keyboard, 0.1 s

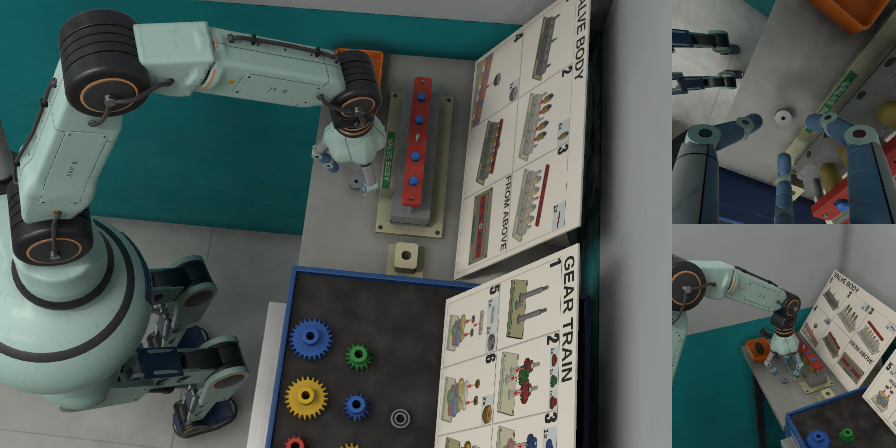R -21 1394 722, 0 100 0, 99 0 -11, 56, tips 0 -36 146, 31 18 146, -31 18 146. Base. Camera 1458, -4 91 41, 100 4 0

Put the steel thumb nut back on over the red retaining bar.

> f1
